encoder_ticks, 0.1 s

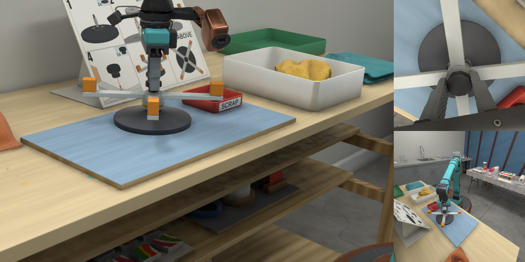R joints 0 5 100 0 74 162, 700 0 102, 0 0 -100, 30 -95 0, 34. Camera 456 1260 466, 11 -93 -34, -99 -13 5
2048,2103,3191,2049,2895,3896,34

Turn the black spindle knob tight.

2048,2103,3191,2049,2896,3902,23
